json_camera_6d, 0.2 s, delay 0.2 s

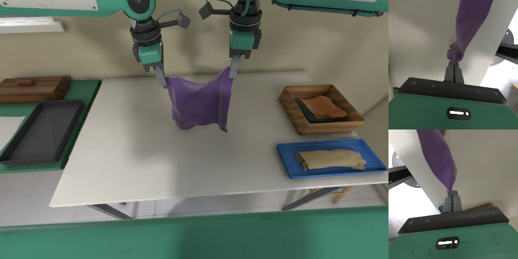R 113 -166 471, 0 60 80, 14 -79 60, 2. L -95 -148 490, 11 56 82, 12 81 -57, 2. Head -3 53. Camera 573, 0 -60 -80
{"right": {"position": [0.113, -0.166, 0.471], "rotation": [-0.990, -0.112, 0.086, 0.141, -0.789, 0.598], "gripper": 0.002}, "left": {"position": [-0.095, -0.148, 0.490], "rotation": [0.987, -0.160, -0.024, 0.117, 0.811, -0.574], "gripper": 0.002}, "head": [-0.050, 0.923]}

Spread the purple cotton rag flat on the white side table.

{"right": {"position": [0.110, -0.157, 0.482], "rotation": [-0.998, 0.043, -0.041, -0.059, -0.794, 0.604], "gripper": 0.000}, "left": {"position": [-0.103, -0.153, 0.474], "rotation": [0.998, -0.054, 0.033, 0.063, 0.800, -0.597], "gripper": 0.000}, "head": [-0.049, 0.923]}
